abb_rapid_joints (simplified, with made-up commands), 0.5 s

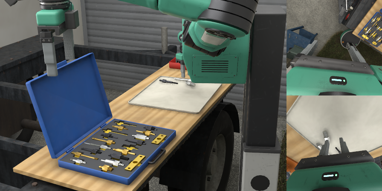R joints 48 105 -107 91 -73 33 18, 183 -745 80, 0 1 -100, 68 73 0, 36. L joints 24 111 -7 107 114 -101 13, 388 558 551, 0 0 -100, 0 -100 0, 110. Torso joints 863. Base. Camera 64 1437 827, 15 -92 -37, -99 -15 -4
T_ROB_R: MoveAbsJ [47.8,105.1,-106.7,91.1,-72.8,33.3,17.7], v10, fine, tool0;
T_ROB_R: g_MoveTo 35.8;
T_ROB_L: MoveAbsJ [23.8,111.1,-6.9,106.6,114.2,-101.1,13.3], v10, fine, tool0;
T_ROB_L: g_MoveTo 110.0;
Set_torso [862.8];
Set_base [0.0,0.0,0.0];

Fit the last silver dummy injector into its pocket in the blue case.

T_ROB_R: MoveAbsJ [49.6,102.7,-111.5,83.0,-62.7,32.8,7.4], v100, fine, tool0;
T_ROB_L: MoveAbsJ [23.9,111.0,-7.0,106.7,114.1,-101.1,13.3], v10, fine, tool0;
Set_base [0.0,-0.1,0.0];
